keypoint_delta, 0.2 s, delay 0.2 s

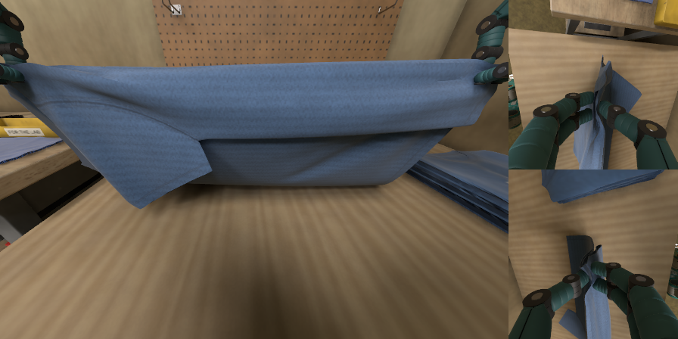R 307 -2 252, -1 95 30, 0 30 -95, 0, tips 0 -12 146, 12 5 146, -12 6 146. L -309 -4 244, 0 96 29, -1 -29 96, 3, tips 0 14 145, 12 -6 147, -12 -6 146. Base. Head 0 30. Camera 263, 0 50 87, 100 0 0

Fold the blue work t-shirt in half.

R501458469499493515499493525t500533478i500476486m500474486 L499459468501492517501493527t500467480i500528483m500524486 B500500500
